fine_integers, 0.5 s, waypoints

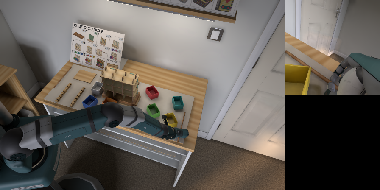R 782 179 9, 18 40 -90, 95 -30 6, 0, tips 18 35 106, 19 54 107, 6 44 67. Base. Camera 426 -404 1108, 12 63 -76, 99 -15 3
78175,17853,861,-22917,-17132,-5878,0,1821,3490,10574,1893,5360,10737,648,4417,6653,0,0,0

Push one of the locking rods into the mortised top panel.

78327,17820,1427,-22747,-18008,-5241,0,1799,3589,10513,1942,5071,10562,652,4451,6562,-2,0,-1
